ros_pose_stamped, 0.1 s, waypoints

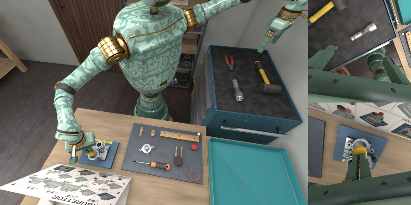R 252 -551 158, 0 1 -100, -29 -96 -1, 4. L 458 361 477, 0 0 -100, 0 -100 0, 110. Base. Camera 637 -446 867, -48 36 -80, 60 80 0
right_pose: {position: {x: 0.2516, y: -0.5515, z: 0.1576}, orientation: {x: -0.989, y: 0.148, z: -0.002, w: 0.004}}
right_gripper: {position: 0.0044}
left_pose: {position: {x: 0.4576, y: 0.3606, z: 0.4767}, orientation: {x: 1.000, y: 0.001, z: 0.001, w: 0.001}}
left_gripper: {position: 0.1100}
base: {forward: 0.0000, left: 0.0000, turn_left: 0.000}

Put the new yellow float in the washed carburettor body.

right_pose: {position: {x: 0.2515, y: -0.5526, z: 0.1479}, orientation: {x: -0.989, y: 0.146, z: -0.001, w: 0.006}}
right_gripper: {position: 0.0000}
left_pose: {position: {x: 0.4576, y: 0.3608, z: 0.4758}, orientation: {x: 1.000, y: 0.000, z: 0.000, w: 0.000}}
base: {forward: 0.0001, left: -0.0003, turn_left: 0.000}
